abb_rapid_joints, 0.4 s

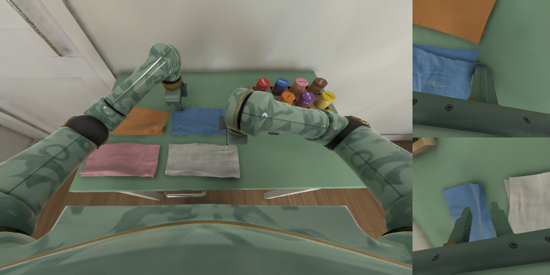R joints 64 25 -70 133 106 -154 63, 400 -80 893, 39 -1 -92, -92 0 -39, 33. L joints 63 17 -51 85 101 -136 10, 541 112 834, 0 -1 -100, 100 0 0, 0. Torso joints 268. Base. Head 0 62. Camera 159 -1 1284, 47 0 -88, 0 -100 0
T_ROB_R: MoveAbsJ [64.4,24.8,-70.4,133.5,106.4,-153.8,62.5], vmax, fine, tool0;
T_ROB_R: g_MoveTo 32.9;
T_ROB_L: MoveAbsJ [62.7,16.7,-51.2,84.6,100.8,-136.2,10.0], vmax, fine, tool0;
T_ROB_L: g_MoveTo 0.0;
Set_torso [268.1];
Set_base [0.0,0.0,0.0];
Set_head [0.0,61.9];

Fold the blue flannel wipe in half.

T_ROB_R: MoveAbsJ [64.5,24.8,-70.4,133.4,106.5,-153.8,62.6], vmax, fine, tool0;
T_ROB_L: MoveAbsJ [62.1,18.9,-50.5,85.2,101.0,-136.1,8.3], vmax, fine, tool0;
Set_base [0.0,0.1,0.0];
